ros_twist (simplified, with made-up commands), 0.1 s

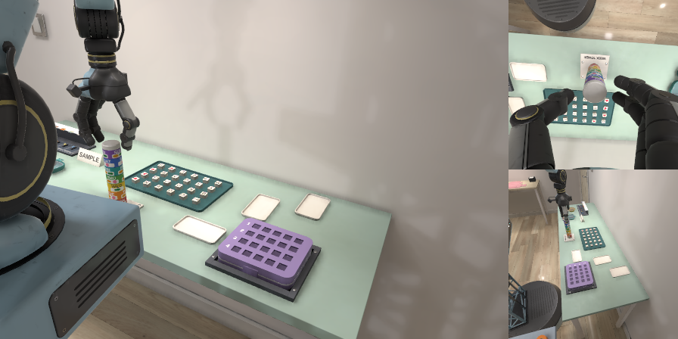R 551 215 210, 0 0 -100, 16 99 0, 66, tips 0 -46 176, 30 43 178, 0 44 178, -30 124 157. Camera -148 -350 552, 87 23 -44, 29 -96 6

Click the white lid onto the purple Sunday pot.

twist: {linear: {x: -0.005, y: 0.000, z: 0.172}, angular: {x: 0.00, y: 0.00, z: 0.00}}
gripper: {position: 0.066}
thumb: {thumb_x: 0.000, thumb_y: 0.000, thumb_z: 0.000}
index: {index_x: 0.000, index_y: 0.000, index_z: 0.000}
middle: {middle_x: 0.000, middle_y: 0.000, middle_z: 0.000}
ring: {ring_x: 0.000, ring_y: 0.000, ring_z: 0.000}
